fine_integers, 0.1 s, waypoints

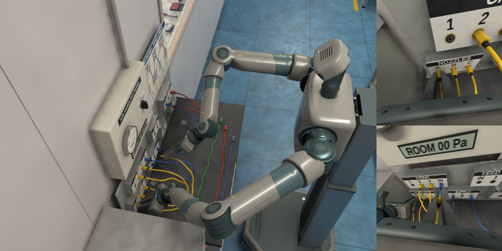R 689 165 237, 71 20 -68, 0 -96 -29, 16. L 776 361 80, 71 -1 -71, -2 -100 0, 16. Base. Camera 324 1038 1515, 18 -63 -75, -97 -23 -4
68942,16467,23693,-26490,1620,-11008,1550,77644,36074,7965,28998,-307,11982,1550,0,0,0

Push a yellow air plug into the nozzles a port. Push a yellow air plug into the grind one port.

68898,16538,23757,-26587,1722,-11043,0,77558,36025,7973,28979,-327,11982,2950,-30,0,0
